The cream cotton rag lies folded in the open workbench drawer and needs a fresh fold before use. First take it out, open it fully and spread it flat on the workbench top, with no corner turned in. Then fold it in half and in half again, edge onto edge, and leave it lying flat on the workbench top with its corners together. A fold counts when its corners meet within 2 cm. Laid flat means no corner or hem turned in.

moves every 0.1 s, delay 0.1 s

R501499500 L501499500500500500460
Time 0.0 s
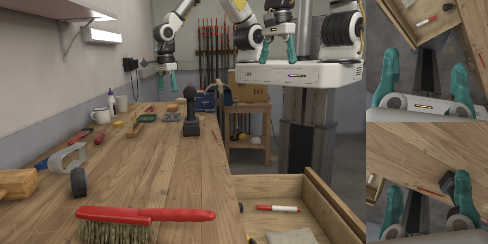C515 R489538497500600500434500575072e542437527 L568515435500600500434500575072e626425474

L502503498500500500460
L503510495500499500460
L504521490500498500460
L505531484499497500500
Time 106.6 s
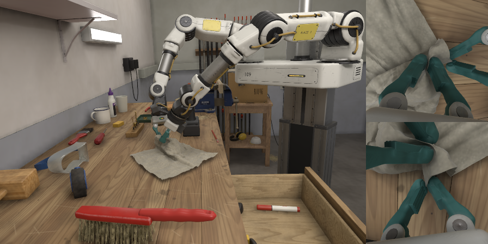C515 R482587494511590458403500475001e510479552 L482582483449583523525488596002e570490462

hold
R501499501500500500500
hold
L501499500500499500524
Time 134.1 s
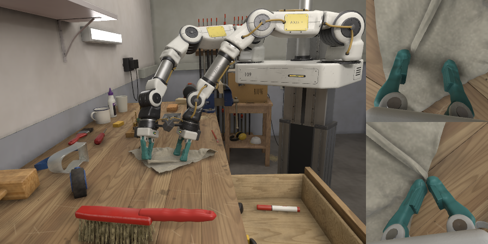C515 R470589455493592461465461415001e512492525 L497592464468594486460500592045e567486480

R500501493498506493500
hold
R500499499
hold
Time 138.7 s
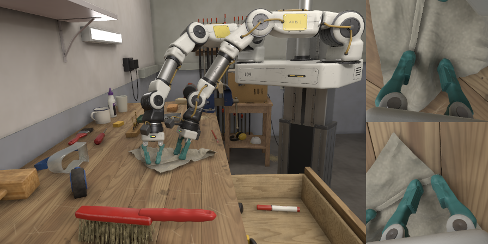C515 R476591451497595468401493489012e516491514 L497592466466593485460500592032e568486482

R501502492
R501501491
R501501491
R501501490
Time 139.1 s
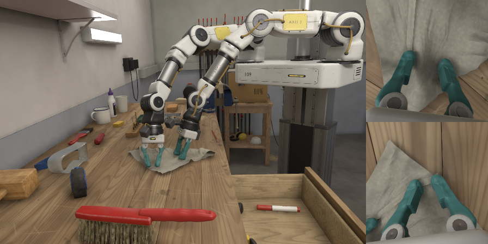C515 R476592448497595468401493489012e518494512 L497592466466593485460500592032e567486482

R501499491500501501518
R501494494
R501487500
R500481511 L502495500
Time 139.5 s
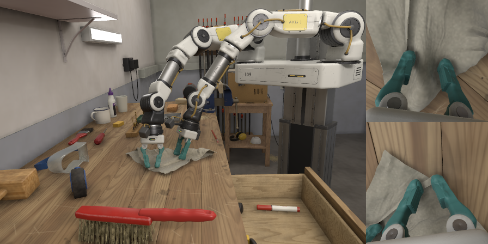C515 R476591445496595468401492490012e519495510 L497592466466593485460500592032e567486482

R499478521 L502490500500500500528
R500481522 L501484500
R500485518 L501482500
R501491510 L501487500
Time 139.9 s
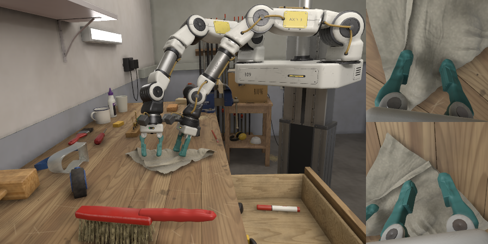C515 R475583452495594468401492490030e516484515 L497588466466593485460500592048e568483482

hold
hold
hold
hold
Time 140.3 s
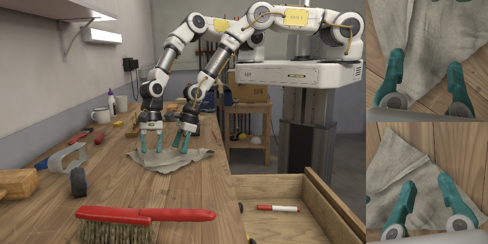C515 R475582454496595468401492490030e516482517 L497586466466593485460500592060e568480482

L502499500
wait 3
R502499500501496501477 L504499499500503501460
R504499500502491502500 L507499499500508503460
R506499501504484504500 L511500498499515505460
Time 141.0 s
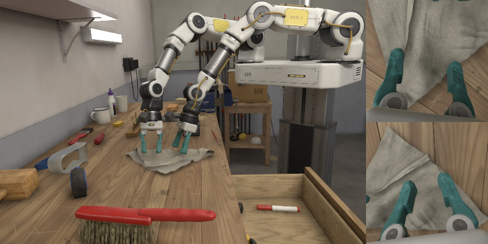C515 R475582454496595468401492488030e516482517 L497586466465593486461500592060e568480482

R507500502506477507500 L515500497499520506500
R509500502508470509500 L517500497499523507470
R510500502510465511500 L518501497500523507500
R510500502510462511500 L514504498500519505500
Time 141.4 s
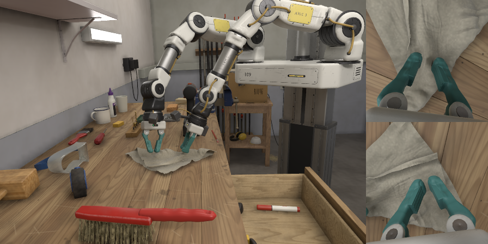C515 R477582455496597474410486458005e517481516 L502586465456589494486500599013e570475474

R511501502510461510500 L510508499500513504500
R511502503510461508500 L505510500
R511502503509461507500 L503511501
R512503504508460505500 L501508500500500500500
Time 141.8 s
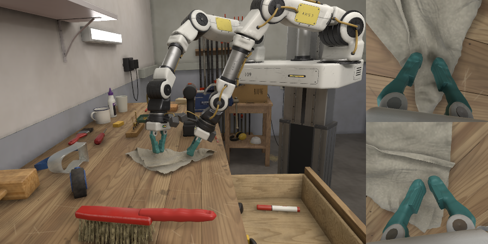C515 R481583456493599484448483416005e518480513 L506589465450587503506500600013e571476465

R513504504507459503500 L502506500
R512505504507460501500 L501502500
R512505503507461500500
R510506503507467500500
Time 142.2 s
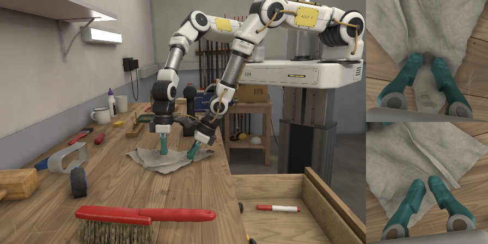C515 R485585457495599491504492400005e518481513 L506592465450587503506500600013e570478465

R509507503506473500500
R507510502504482500500 L502500500
R504513501502490500500
R502511501
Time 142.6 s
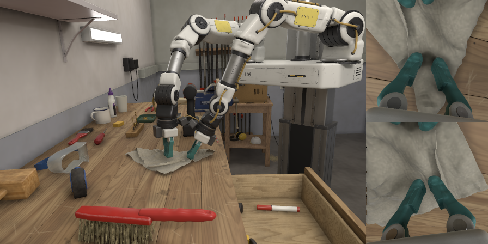C515 R489589459497600498542499409005e518485513 L506592465450587503506500600013e570478465

R502508500 L501500500
hold
hold
hold
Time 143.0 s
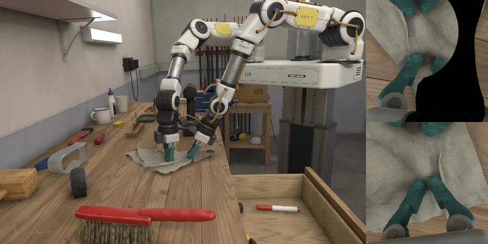C515 R489593459497600499545500411005e518488512 L506592465450587503506500600013e570478465

R501500500
R501500500500500500508 L501501500
hold
R502499499499500500513
R502500498
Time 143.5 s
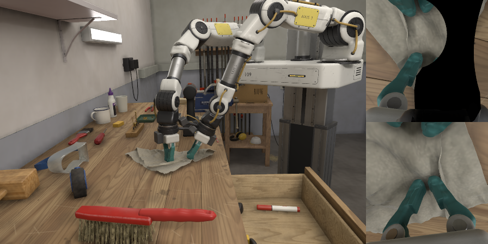C515 R489593459497600499545500411005e518489512 L506592465450587503506500600013e570478465

R502499497500500500517
R503500498
R503501497
hold
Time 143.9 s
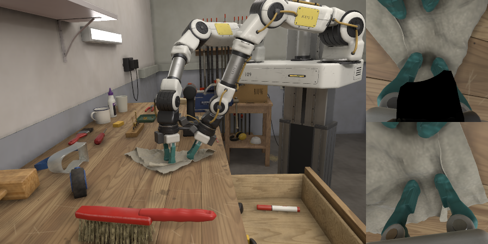C515 R489592458497600498545500411021e518489511 L506592465450587503506500600013e570478465

R502500498
hold
hold
hold
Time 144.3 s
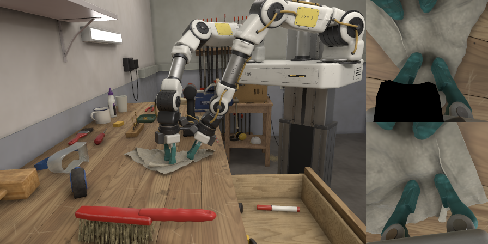C515 R490592457497600498545500411021e518489511 L506592465450587503506500600013e570478465

R499500499500500501500
R497500498500500502500
R495500497499500503500
R493500497499500503500
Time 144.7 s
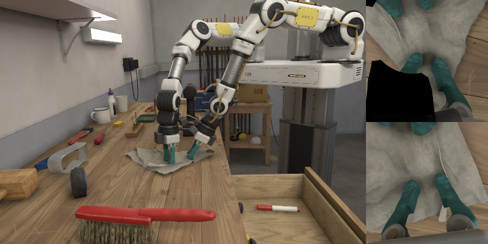C515 R489592456496600498545500411021e519489510 L506592465450587503506500600013e570478465

R491500496499500503500
R489500495498500504500
R489500495498500504500
R489500496498501504500
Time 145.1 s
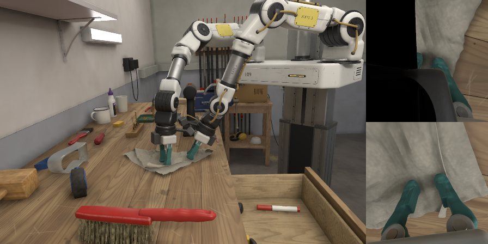C515 R485592454492600495545500411022e519490510 L506592465450586503506500600013e570478465

R492500497499500504500
R494500498499500503500
R497500499
hold
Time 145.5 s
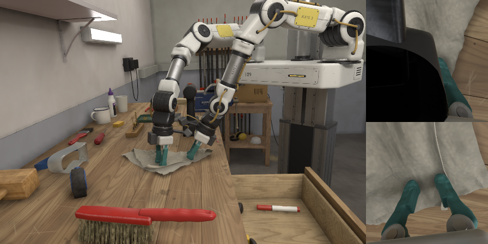C515 R482592453488599494545500411022e519492509 L506592465450586503506500600013e570478465

R500500500
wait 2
R500500498500500501500
R499500497
R498500496500500502500
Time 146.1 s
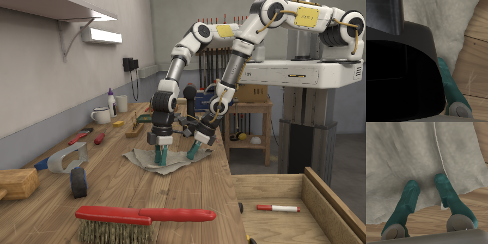C515 R481592453488599494545500411022e520492509 L506592465450586503506500600013e570478465

R496500495499500503500
R495500494499500503500
R493500494499500503500
R491500494498500503500
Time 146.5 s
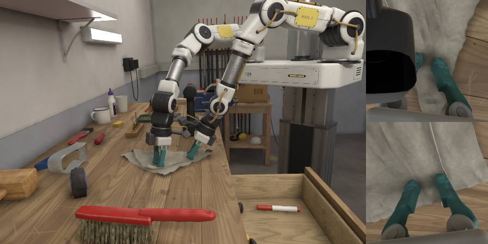C515 R480592451485599493545500411022e520493508 L506592465450586503506500600013e570478465

R491500495498500504500
R492500495
R492500496499500503500
R493500496499500503500
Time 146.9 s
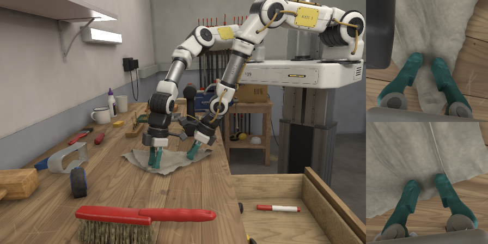C515 R476592448481598491545500411022e521496507 L506592465450586503506500600013e570478465

R494501497499500503500
hold
hold
hold
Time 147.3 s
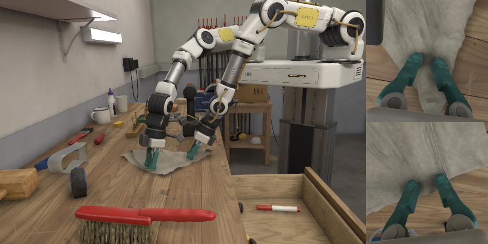C515 R474592447478597489545500411022e522497506 L506592465450586503506500600014e570478465

R500500500
R501499501
R502496501
R503493501500501501510
R502489499499500501500
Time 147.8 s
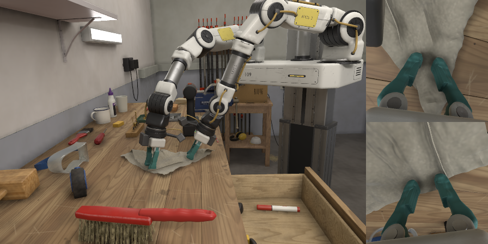C515 R474591447478597489545500411022e522496506 L506592465450587503506500600013e570478465

R502487496499498502500
R503490493499497502500
R504493490499496502500
R505496490499496501500
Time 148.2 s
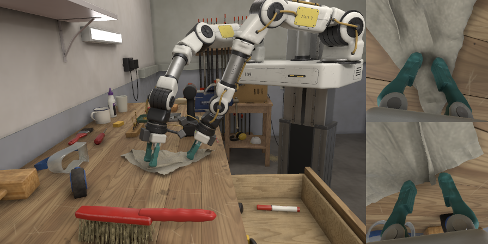C515 R475588445476596487547500412032e522492506 L506592465450587503506500600013e570478465

R504497491500497501500
R503499495
hold
hold
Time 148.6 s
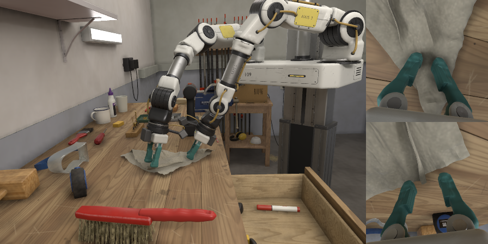C515 R476587442476596486550500414032e523493505 L506592465450587503506500600013e570478465

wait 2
R501500504501506497500
R501502508502510494500
R501504507501508496500
R501507503
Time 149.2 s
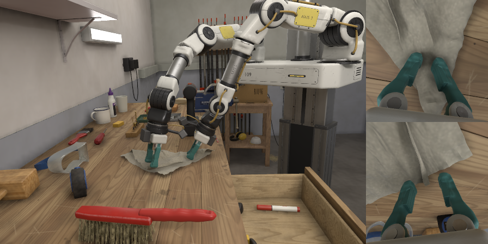C515 R475588443479597489544500410032e523494505 L506592465450586503506500600013e570478465

R501508501500501500500
R501507500
R502505500
R502503499
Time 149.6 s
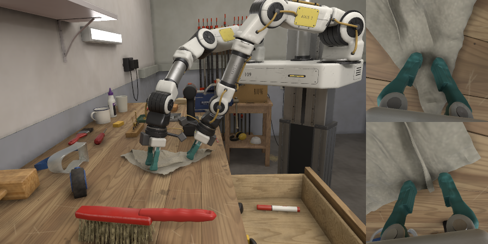C515 R475591444480597490541500409032e523498504 L506592465450587503506500600013e570478465

hold
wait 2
R502499500500500500490
hold
hold
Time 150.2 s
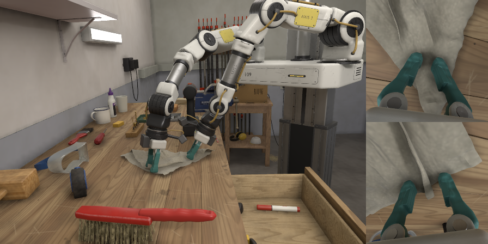C515 R476592444480597490541500409032e524499504 L506592465450587503506500600013e570478465

hold
hold
hold
R501499501500500500490
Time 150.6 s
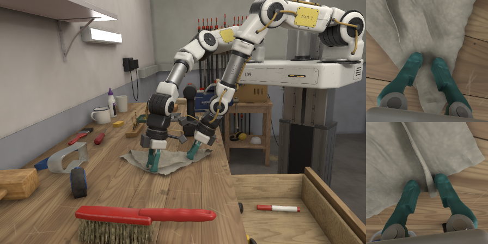C515 R476592444480597490541500409022e524499504 L506592465450587503506500600013e570478465

R501499501500500500490
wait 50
R501497500500500500506
R502496500
R504495501
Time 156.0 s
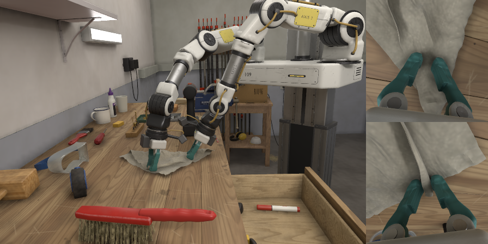C515 R476592444480597490541500409012e524499504 L506592465450587503506500600013e570478465

R507495503
R512496505
R517498506
R520499507
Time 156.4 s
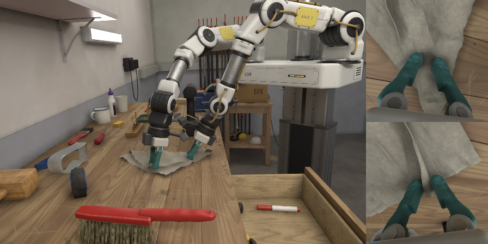C515 R478591445480597490541499409012e523494505 L506592465450587503506500600013e570478465

R520500507
R515502506500500500494
R510503503500500500490
R505502502
